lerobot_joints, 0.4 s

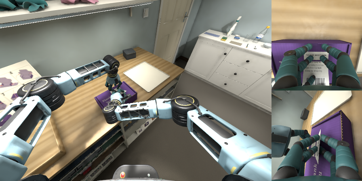R joints 67 -6 -103 79 2 -88 -107, 545 99 115, 91 -6 -41, -38 -49 -79, 0, tips 18 1 129, 19 15 129, -19 8 130, -19 -4 130. L joints 79 21 -88 61 -108 82 -7, 609 155 98, 13 11 -99, 66 -75 1, 22, tips 19 19 131, 19 -19 131, -19 -17 131, -19 17 131. Torso joints 752. Base. Head 0 49. Camera 130 1 609, 66 0 -75, 0 -100 0
{"right_j1.pos": 66.6, "right_j2.pos": -5.7, "right_j3.pos": -102.7, "right_j4.pos": 78.9, "right_j5.pos": 2.5, "right_j6.pos": -87.6, "right_j7.pos": -106.7, "right_grip.pos": 0, "right_thumb_x.pos": 18.5, "right_thumb_y.pos": 0.6, "right_thumb_z.pos": 128.9, "right_index_x.pos": 18.6, "right_index_y.pos": 14.7, "right_index_z.pos": 129.1, "right_middle_x.pos": -18.6, "right_middle_y.pos": 8.0, "right_middle_z.pos": 130.2, "right_ring_x.pos": -18.6, "right_ring_y.pos": -3.9, "right_ring_z.pos": 130.1, "left_j1.pos": 79.4, "left_j2.pos": 20.7, "left_j3.pos": -87.8, "left_j4.pos": 61.4, "left_j5.pos": -107.9, "left_j6.pos": 82.3, "left_j7.pos": -6.8, "left_grip.pos": 20, "left_thumb_x.pos": 18.7, "left_thumb_y.pos": 19.4, "left_thumb_z.pos": 130.8, "left_index_x.pos": 18.6, "left_index_y.pos": -19.0, "left_index_z.pos": 131.4, "left_middle_x.pos": -18.6, "left_middle_y.pos": -16.7, "left_middle_z.pos": 130.5, "left_ring_x.pos": -18.6, "left_ring_y.pos": 16.5, "left_ring_z.pos": 130.8, "t1.pos": 751.7, "forward.pos": 0.0, "left.pos": 0.0, "turn_left.pos": 0.0, "pan.pos": 0.0, "tilt.pos": 48.7}

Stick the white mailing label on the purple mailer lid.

{"right_j1.pos": 67.1, "right_j2.pos": -5.5, "right_j3.pos": -102.2, "right_j4.pos": 79.1, "right_j5.pos": 2.9, "right_j6.pos": -87.5, "right_j7.pos": -107.2, "right_grip.pos": 10, "right_thumb_x.pos": 18.5, "right_thumb_y.pos": -10.2, "right_thumb_z.pos": 129.7, "right_index_x.pos": 18.6, "right_index_y.pos": 22.9, "right_index_z.pos": 129.9, "right_middle_x.pos": -18.6, "right_middle_y.pos": 16.2, "right_middle_z.pos": 130.6, "right_ring_x.pos": -18.6, "right_ring_y.pos": -12.9, "right_ring_z.pos": 130.5, "left_j1.pos": 78.7, "left_j2.pos": 20.3, "left_j3.pos": -88.4, "left_j4.pos": 60.8, "left_j5.pos": -108.4, "left_j6.pos": 81.6, "left_j7.pos": -6.8, "left_grip.pos": 20, "left_thumb_x.pos": 18.8, "left_thumb_y.pos": 19.0, "left_thumb_z.pos": 130.8, "left_index_x.pos": 18.6, "left_index_y.pos": -19.5, "left_index_z.pos": 131.2, "left_middle_x.pos": -18.6, "left_middle_y.pos": -29.7, "left_middle_z.pos": 133.5, "left_ring_x.pos": -18.6, "left_ring_y.pos": 28.5, "left_ring_z.pos": 132.8, "t1.pos": 750.9, "forward.pos": 0.0, "left.pos": -0.1, "turn_left.pos": 0.0, "pan.pos": -0.1, "tilt.pos": 48.5}
